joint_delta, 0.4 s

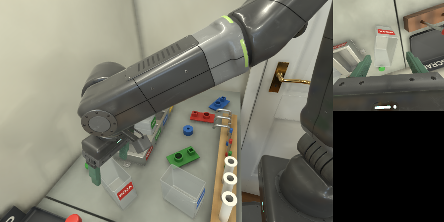R joints -26 31 81 0 54 37, 581 182 153, 22 11 -97, 17 97 15, 82. Torso joints 454. Base. Camera 342 376 516, 29 -74 -61, -95 -32 -7

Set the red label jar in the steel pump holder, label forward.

R494545416495657621500 B500500500
